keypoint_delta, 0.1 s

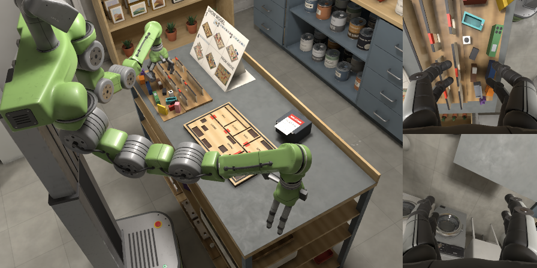R 163 1054 640, 0 100 0, 61 0 79, 126, tips 18 -74 147, 18 74 147, -18 74 147, -18 -74 147. L -322 1221 1593, 0 100 -1, -91 0 -41, 75, tips 18 49 147, 18 -42 147, -18 -42 147, -18 42 147. Base. Camera 1353, -7 73 68, 100 10 0

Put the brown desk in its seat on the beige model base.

R500500500 L477522525517500512483499494t500491500i500512500m500512500r500488500 B500500500
